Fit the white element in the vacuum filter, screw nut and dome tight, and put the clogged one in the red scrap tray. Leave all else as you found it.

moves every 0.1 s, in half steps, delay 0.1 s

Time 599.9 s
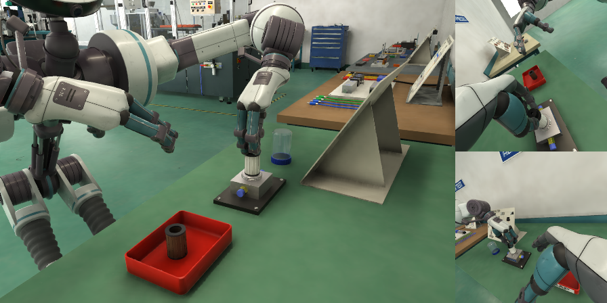C522 R458546393521569569595500470119t522486652i530630654m506630654e315518319 L516566430500600499541501591019t523461653i534420655m508424654e530509565

Lt500502500i500497500m500497500
L500496500
L500476500t499506500i500496500m500494500
L502454502500498500500t499503500i499499500m501498500
L506434511500494500500t499505500i499496500m501495500
L513430524500488500500t499506500i500494500m501493500
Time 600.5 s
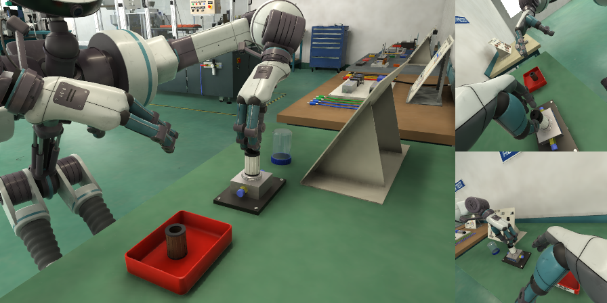C522 R459546393521569569595500470119t522486652i530630654m506630654e315518319 L516561430500600499541501591028t523466653i534416655m508418654e529507566

L521446542500472500500t499509500i500491500m500490500
L529474557502456500500t499511500i500490500m500490500
L534494570502446500500t500511500i500489500m500490500
L537500576502444500500t500511500i500489500m500490500
L539500577502444500500t500511500i500490500m500490500
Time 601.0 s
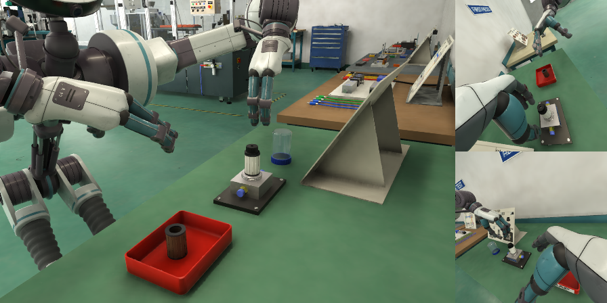C522 R458546393521569569595500470119t522486652i530630654m506630654e315518319 L522550442500600500514500599054t521479653i534403655m509405654e523514579

L539500577502444500500i500495500
L539502577502446500500
L539502577502446498500
L537504576503444497500
L536506572504446499500
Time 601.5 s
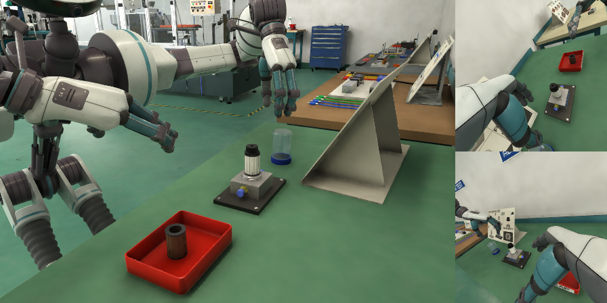C522 R458546393521569569595500470119t522486652i530630654m506630654e315518319 L532551462499600499465500594074t521489653i534394655m509395654e513537593

L532518563504454499500e471548525
L528530551504466499500e472540520
L515540532504480499500
L505538511
L500526500
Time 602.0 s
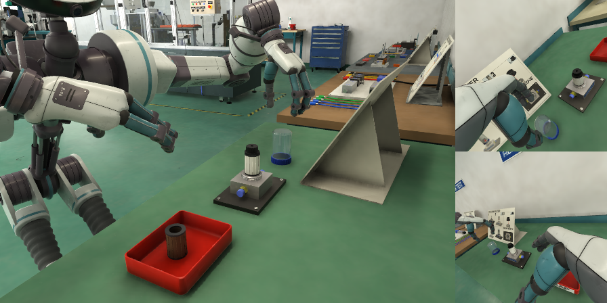C522 R458546393521569569595500470119t522486652i530630654m506630654e315518319 L539556476499600500435499576074t521489653i534394655m509395654e505551599

L500514498
hold
hold
hold
L500520500t500496500i500503500m500503500
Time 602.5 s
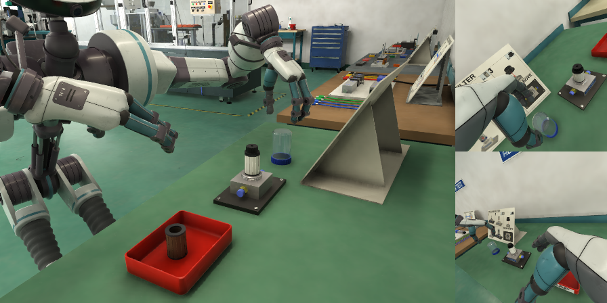C522 R458546393521569569595500470119t522486652i530630654m506630654e315517319 L539560477499600501434499575074t521489653i534394655m509395654e504552599

L500542500i499500500m500501500
L500556502t500492500i500502500m500502500
L500558502t500499500i500502500m500502500
L498554502t500498500i500501500
L498546500t500494500i500504500m500504500
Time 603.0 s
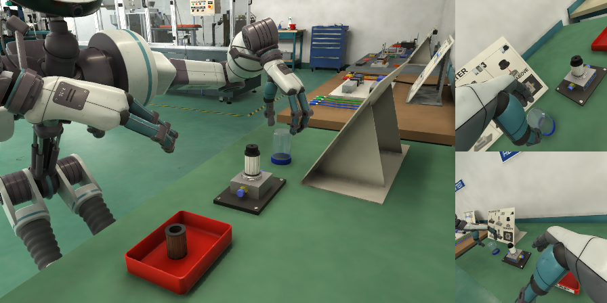C522 R459546393521569569595500470119t522486652i530630654m506630654e315517319 L539569477499600501434499575066t521483653i534397655m509397654e501557601

L500526500t500498500i500503500m500503500
Lt500496500i500505500m500505500
Lt500497500i500507500m500507500
Li500510500m500510500
Lt500497500i500505500m500505500
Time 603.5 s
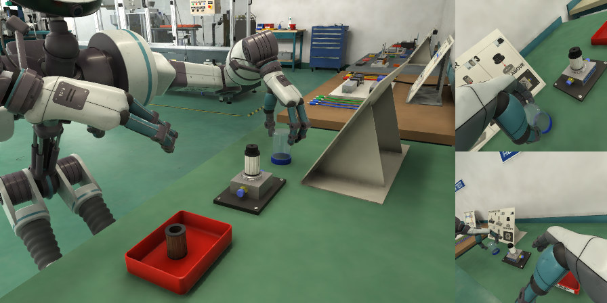C522 R459546393521569569595500470119t522486652i530630654m506630654e315517319 L539576477500600501434499575055t522479653i533403655m509404654e499560602

Lt500501500i500501500m500501500
Lt500495499i500502499m500501499
Lt500490499i500504499m500503499
L500496500t501487498i499506499m500505498
L500476498
L500448498t501488498i499508499m500507499
L500418498
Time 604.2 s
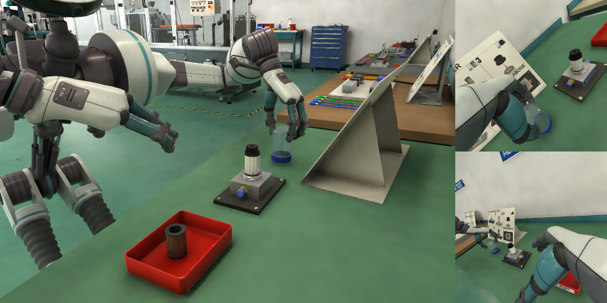C522 R459546393521569569595500470119t522486652i530630654m506630654e315518319 L539573477499600501434499575047t521476653i534408655m509409654e499559601

L500400498
L496392493
L492396483500498500500
L488420474500484500500
L483448467502468500500
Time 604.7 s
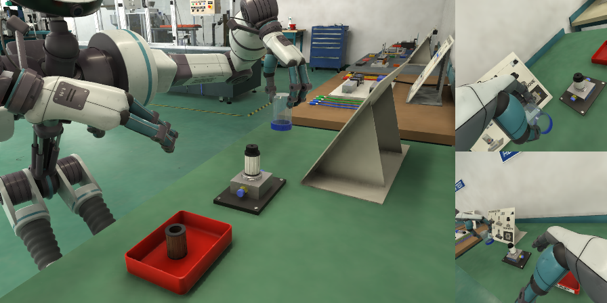C522 R459546393521569569595500470119t522486652i530630654m506630654e315517319 L538548474500600500433500574047t521477653i534409655m509410655e508546597

L480468465502456500500
L480478463500450500500
L479488460500448500500
L476492456502448498500e536390439
L475496452502446498500e538388428
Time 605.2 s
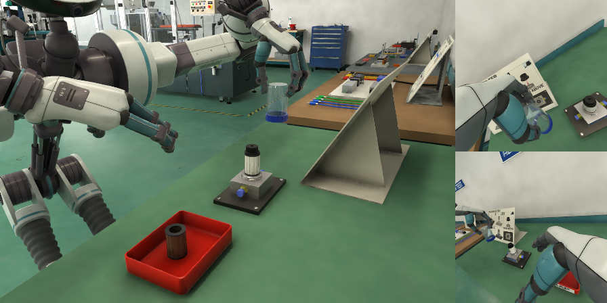C522 R459546393521569569595500470119t522486652i530630654m506630654e315517319 L533541465499600501409499542047t521477653i534409655m509410655e517523588

L475498450500446500500
L475498450500448500500
L473496453502448500500
L473496451502448500500e505374392
L473496451502446500500e486362390
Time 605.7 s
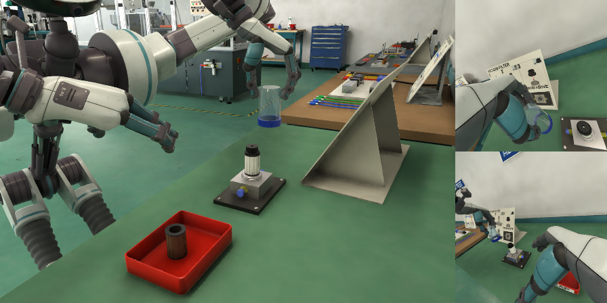C522 R459546393521569569595500470119t522486652i530630654m506630654e315517319 L526540453500600501400500495047t521477653i534409655m509410655e524494566

L473496451502446500500e468356388
L473494453502448500500e455364387
L473494453502448498500e461392388
L473496453500448498500
L475498452500446500500
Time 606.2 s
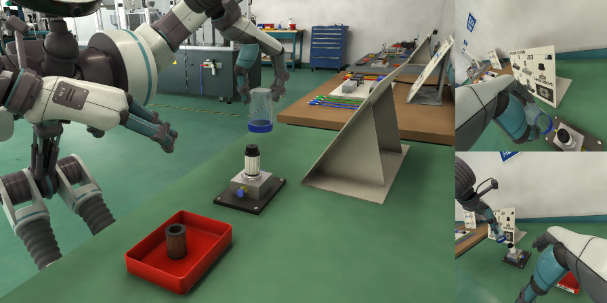C522 R458546393521569569595500470119t522486652i530630654m506630654e315517319 L519539440500600501413501450047t521477653i534409655m509410655e517461538

L478502454500448500500
L479512462502458500500e492478416
L483526471502470500500e513506436
L491546486500484502500e524522458
L499562496e523524475
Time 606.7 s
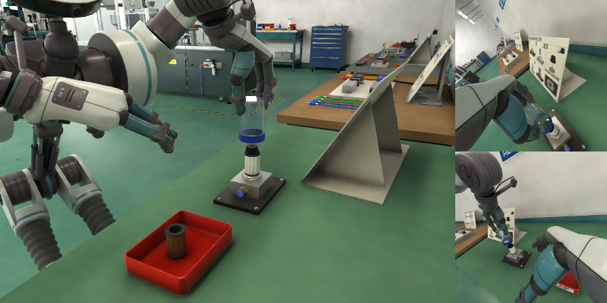C522 R458546393521569569595500470119t522486652i530630654m506630654e315518319 L514542431501600501436501423047t521477653i534409655m509410655e515453514

L501570504e522524481
L500566502e520522479
L498558500e516520480
L498548500t502487498e513516483
L500528502
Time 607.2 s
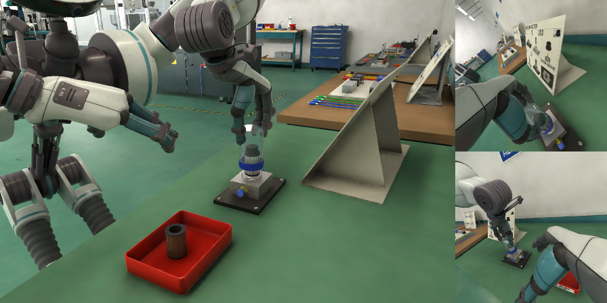C522 R458546393521569569595500470119t522486652i530630654m506630654e315518319 L514559431500600501438501422047t521477653i534409655m509410655e520459508

hold
hold
hold
hold
L500504498
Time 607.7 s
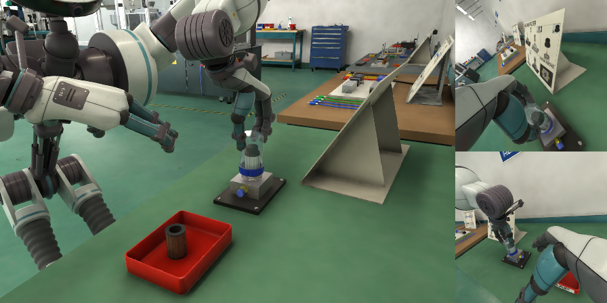C522 R458546393521569569595500470119t522486652i530630654m506630654e315517319 L514561431500600501438500422047t522477653i534409655m509410655e521460507

L500508500
L500510500
L500510500
L500510500
L500510502
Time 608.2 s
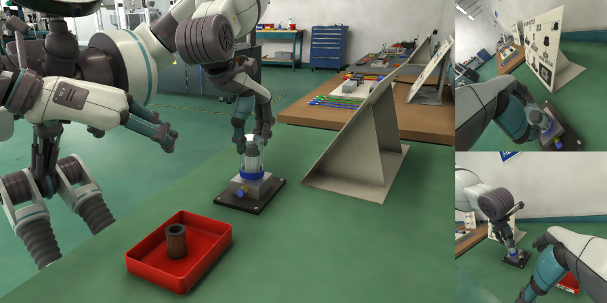C522 R459546393521569569595500470119t522486652i530630654m506630654e315517319 L514564430500600501437500422047t523477653i534408655m509410654e521461506

L498512502
L500500500
hold
hold
L498500502t499488498
